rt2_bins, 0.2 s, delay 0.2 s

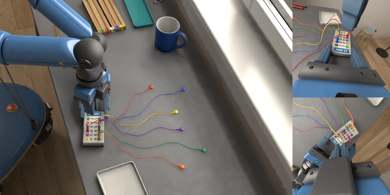R 626 -77 95, 0 0 -100, 1 -100 0, 9. L 618 -49 21, 44 -81 -38, -88 -47 0, 60. Camera 1061 -761 1205, -22 57 -79, 90 44 6

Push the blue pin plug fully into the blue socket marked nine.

0 128 130 115 129 128 117 229 128 128 128 128 128 128 120
